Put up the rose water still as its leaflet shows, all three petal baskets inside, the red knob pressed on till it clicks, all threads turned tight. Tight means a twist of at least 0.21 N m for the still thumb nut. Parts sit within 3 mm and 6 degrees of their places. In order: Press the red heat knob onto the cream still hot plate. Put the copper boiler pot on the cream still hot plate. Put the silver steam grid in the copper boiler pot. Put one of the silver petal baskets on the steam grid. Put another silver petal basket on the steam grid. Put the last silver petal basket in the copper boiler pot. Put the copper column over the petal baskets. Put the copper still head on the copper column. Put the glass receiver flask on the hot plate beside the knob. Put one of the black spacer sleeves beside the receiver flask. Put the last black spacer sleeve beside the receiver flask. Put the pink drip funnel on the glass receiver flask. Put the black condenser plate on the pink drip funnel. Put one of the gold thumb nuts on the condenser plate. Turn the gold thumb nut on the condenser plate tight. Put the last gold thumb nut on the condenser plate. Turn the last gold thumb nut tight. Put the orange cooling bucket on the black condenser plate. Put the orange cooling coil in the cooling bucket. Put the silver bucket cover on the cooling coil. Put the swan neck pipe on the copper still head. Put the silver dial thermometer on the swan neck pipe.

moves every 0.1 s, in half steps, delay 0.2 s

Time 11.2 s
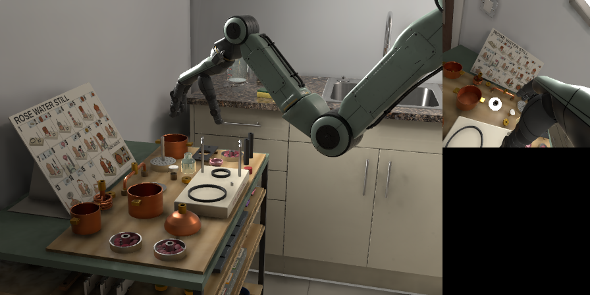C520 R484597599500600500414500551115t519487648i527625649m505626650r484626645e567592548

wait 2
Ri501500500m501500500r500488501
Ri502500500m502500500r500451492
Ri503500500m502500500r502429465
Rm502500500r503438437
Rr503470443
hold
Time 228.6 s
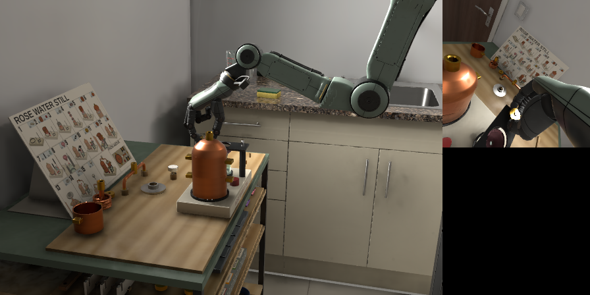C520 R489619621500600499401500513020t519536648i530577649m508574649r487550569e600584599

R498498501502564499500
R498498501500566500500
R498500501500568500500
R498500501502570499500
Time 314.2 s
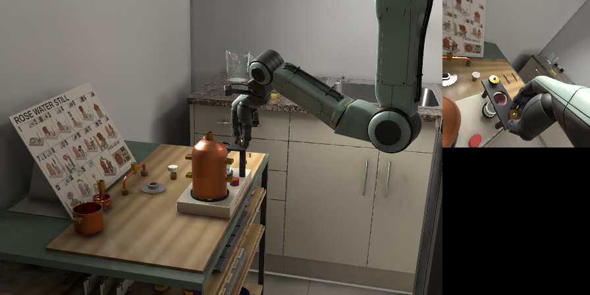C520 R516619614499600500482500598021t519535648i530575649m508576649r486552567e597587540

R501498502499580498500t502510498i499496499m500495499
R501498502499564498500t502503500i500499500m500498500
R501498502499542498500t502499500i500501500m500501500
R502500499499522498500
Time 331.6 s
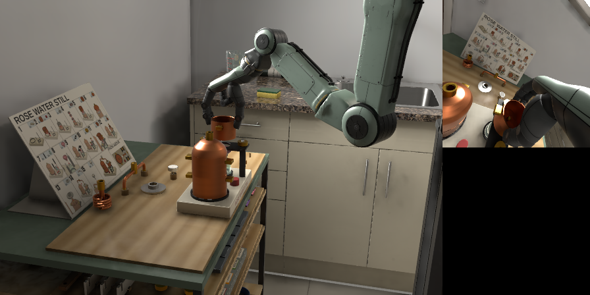C520 R503606618498600501414498551063t520515649i531598650m508597650r486551567e585587550

R500508500
R500510500
R500510500
R500508500
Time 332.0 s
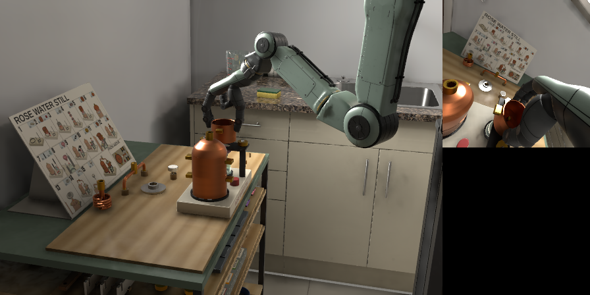C520 R503608618498600501414498551063t520515649i531598650m508597650r486551567e586587549

R500506500
R500506500
R500506500
R500508500
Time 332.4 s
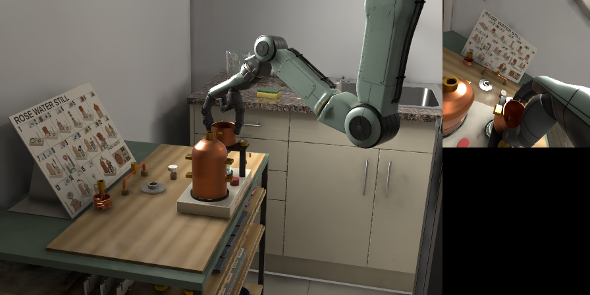C520 R503610618498600501414498551063t520515649i531598650m508597650r486551567e587587548

hold
R502502499
hold
hold
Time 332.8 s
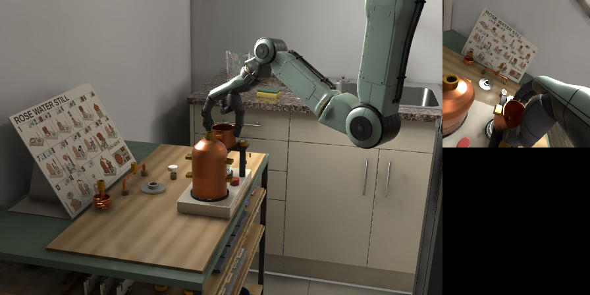C520 R503612618498600501414498551063t520515649i531598650m508597650r486551567e587587548

hold
Rt500515499i499492500m500493499
R500500500t499500500i500499500m500499500
Rt500499500i500501500m500501500
hold
Rt501500500i500501500m500501500
Ri500501500m500501500
Rt500495500i500505500m500505500r500500501
Rt500493500i499507500m500508500r500498506
Ri499505500m500506500r500497508
Rt500498500i499501500m500502500r500497508
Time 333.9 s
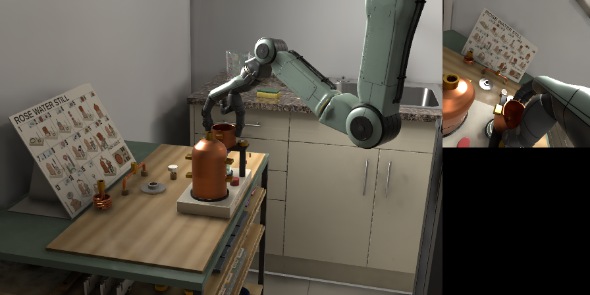C520 R503612618498600501414497551068t520512649i532600650m508599650r486551567e587587548

Rr500499507
hold
Rr500500503
hold
